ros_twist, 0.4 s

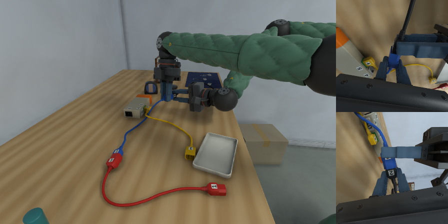R 1010 -36 73, 96 -27 -12, 12 -3 99, 23. L 1042 4 73, -2 23 -97, -87 47 13, 20. Camera 837 643 351, 26 -85 -46, -96 -29 -1

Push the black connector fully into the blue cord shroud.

right_twist: {linear: {x: 0.006, y: 0.012, z: 0.001}, angular: {x: 0.00, y: 0.00, z: 0.00}}
right_gripper: {position: 0.000}
left_twist: {linear: {x: 0.001, y: 0.001, z: -0.001}, angular: {x: 0.00, y: -0.01, z: -0.01}}
left_gripper: {position: 0.000}
